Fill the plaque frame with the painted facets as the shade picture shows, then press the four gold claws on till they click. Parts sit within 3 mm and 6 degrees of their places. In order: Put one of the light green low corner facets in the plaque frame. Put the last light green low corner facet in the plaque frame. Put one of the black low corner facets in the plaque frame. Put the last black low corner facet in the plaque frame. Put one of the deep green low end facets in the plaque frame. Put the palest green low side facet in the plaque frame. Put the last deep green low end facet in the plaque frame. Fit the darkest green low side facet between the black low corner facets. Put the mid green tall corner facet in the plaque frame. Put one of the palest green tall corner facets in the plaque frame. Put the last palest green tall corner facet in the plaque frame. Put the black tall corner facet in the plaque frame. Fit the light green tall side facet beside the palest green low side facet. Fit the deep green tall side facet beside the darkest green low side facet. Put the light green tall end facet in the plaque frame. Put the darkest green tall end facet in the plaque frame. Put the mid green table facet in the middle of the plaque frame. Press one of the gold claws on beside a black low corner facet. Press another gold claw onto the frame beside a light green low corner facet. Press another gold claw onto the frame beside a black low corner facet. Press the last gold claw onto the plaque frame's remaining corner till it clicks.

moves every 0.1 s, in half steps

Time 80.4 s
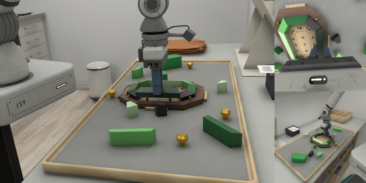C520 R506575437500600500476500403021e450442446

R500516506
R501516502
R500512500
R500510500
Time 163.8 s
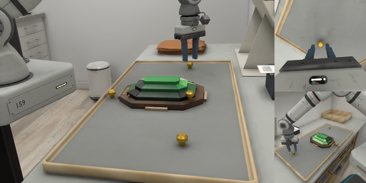C520 R542577518500600500414500449037e470467488

R498532501
R502526499
R500514500
R500506500
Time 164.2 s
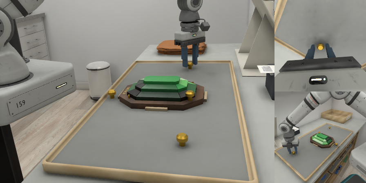C520 R542581518500600500414500449037e472469488

hold
hold
R500500500500500500463
hold
hold
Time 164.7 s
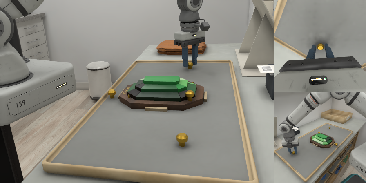C520 R542581518500600500414500449027e472469488

hold
hold
hold
R500486500
R500464500
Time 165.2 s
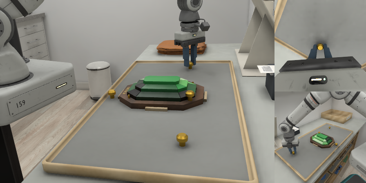C520 R542581518500600500414500449022e471469488

R495438495
R484422488
R465424468
R437442442
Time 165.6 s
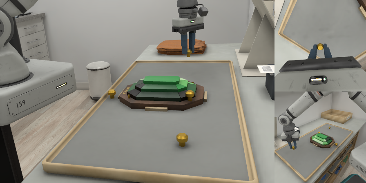C520 R539567516500600500414500449022e465460485

R417466420
R405486413
R402496410
R400500410
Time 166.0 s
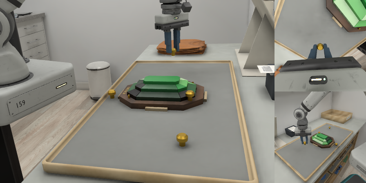C520 R524563501500600500414501449022e453445476

R401500408
R400500410
R405506415
R413518421
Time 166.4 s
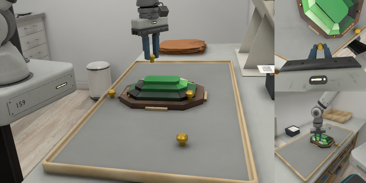C520 R504563483500600500414501449022e441436466

R434532439
R461544461
R483540482
R494526493
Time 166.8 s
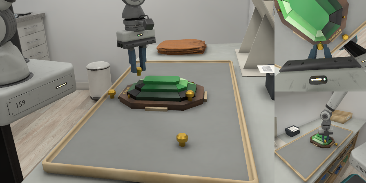C520 R493570471500600500414500449022e440435463

R498510499
hold
hold
R499506502
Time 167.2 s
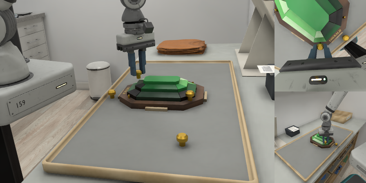C520 R492572471500600500414500449022e441436463

R496514501
R496518501
R500516500
R500514500
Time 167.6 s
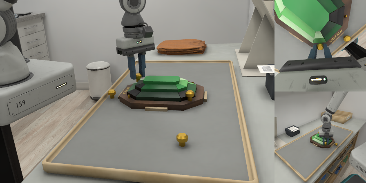C520 R492575471500600500414500449022e443437464

R500512500
R498512501
R498508501
hold
hold
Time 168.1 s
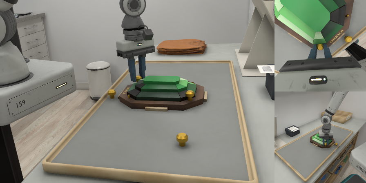C520 R492577471500600500414500449022e445438464

R499508498
R498514499
R498516499
R498518499
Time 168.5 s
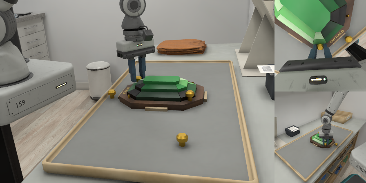C520 R492577471501600500414501449022e445438464

R498518499
R498516499
R498508499
R498502499
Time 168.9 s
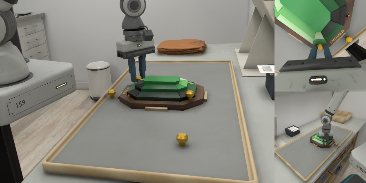C520 R492577471500600500414500449022e445438464

R498498499
R498496499
hold
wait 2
R500496500500500500510
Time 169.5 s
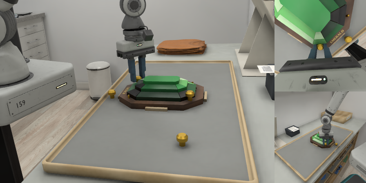C520 R492577471500600500414500449022e445438464

hold
hold
hold
hold
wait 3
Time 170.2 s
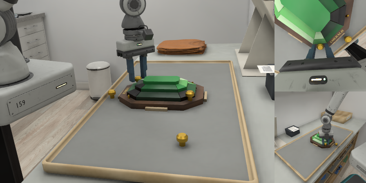C520 R492577471500600500414500449032e445438464

R498486501500500500505
R498472499
R490456494500494500500
R477454483500484500500
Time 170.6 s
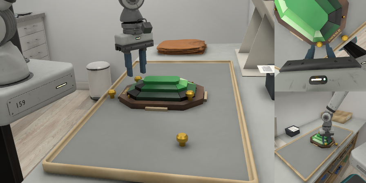C520 R491570471500600500416500446037e441435463

R453460463500464500500
R429476444500448500500
R420494438500442500500
R425510443498446501500
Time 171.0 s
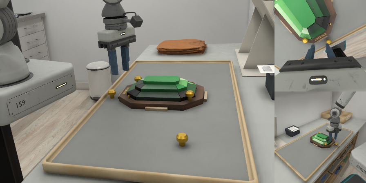C520 R479566461501600501435501424037e429430458

R448522460498462501500
R471528477499478502500
R487526489501490502500
R493520496500494500500
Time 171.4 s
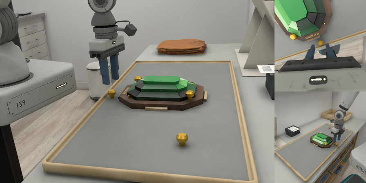C520 R472571455500600500451500413037e429430456

R495510497
R498504499
hold
hold
hold
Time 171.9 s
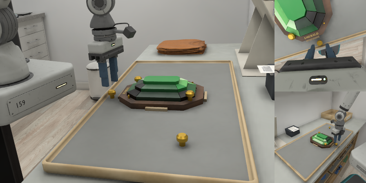C520 R471573455500600500452500413037e430430455

R502512501
R502524501
R502534501
R500534500
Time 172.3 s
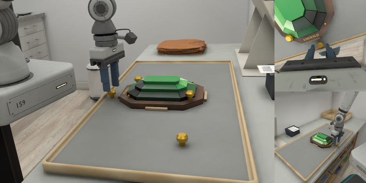C520 R472577455500600500452500413037e435432455

R500528500
R500518500
R500508500
hold
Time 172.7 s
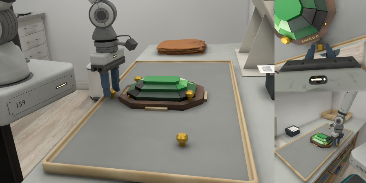C520 R472581455500600500451500413037e440435455

hold
R500500500500500500462
hold
hold
hold
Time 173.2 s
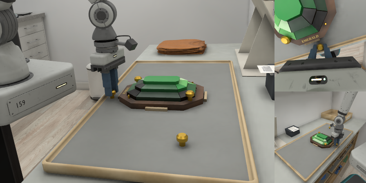C520 R472581455500600500451500413023e440435455

hold
hold
R500496500
R500476500
R500452500500498500500
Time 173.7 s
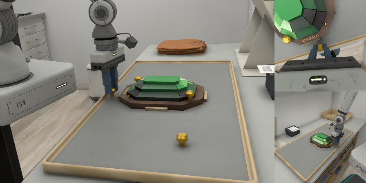C520 R472578455500600500452500413022e438434455

R503428495500490500500
R508420490500478500500
R521434478500452500500
R531456467499428502500
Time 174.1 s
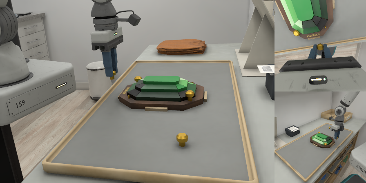C520 R475564452501600500473501404022e423428455

R539480461499412502500
R541496458498406501500
R537512461499412498500
R533526467500422500500
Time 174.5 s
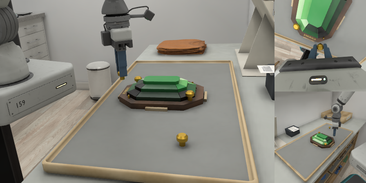C520 R482564445500600500533500406022e427429452

R523540475500446500500
R513546486500468500500
R503536495
R500518500
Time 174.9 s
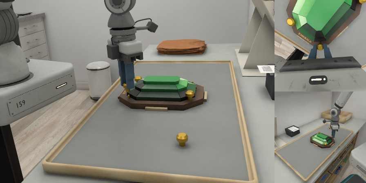C520 R485571442499600501552501414022e437433449

hold
R500500500
hold
hold
hold
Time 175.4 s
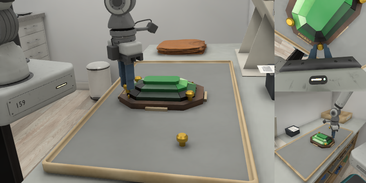C520 R485572442500600500552501414022e437434449

R500506500
R500512500
R501516502
R501516502
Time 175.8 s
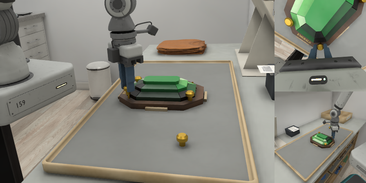C520 R485574442500600500551501414022e439435449

R500514500
R500512500
R500510500
R500508500
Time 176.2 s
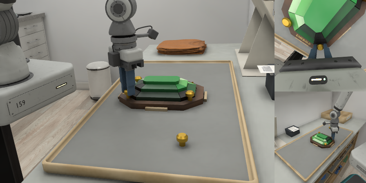C520 R485576442500600500551501414022e441436449

hold
hold
R500510500
R500514500
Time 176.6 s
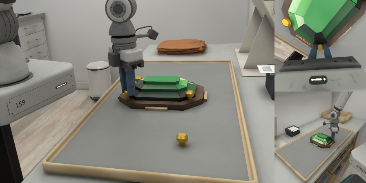C520 R485577442500600500551500414022e442436449

R500516500
R498518501
hold
R498516501
